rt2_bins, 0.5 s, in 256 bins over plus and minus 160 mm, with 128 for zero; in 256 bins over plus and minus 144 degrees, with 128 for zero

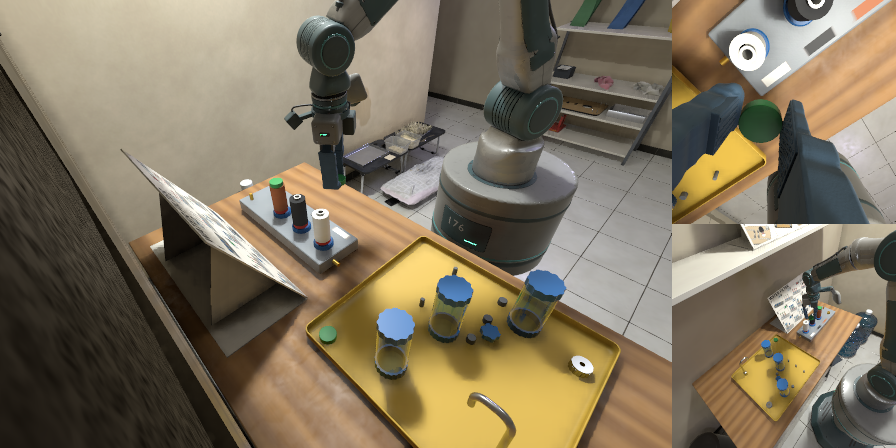R 484 -152 209, -7 -5 -100, -76 -64 9, 33. Base. Camera 857 328 569, -47 -61 -64, -77 63 -4

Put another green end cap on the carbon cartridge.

0 161 61 114 128 128 128 164 128 128 128
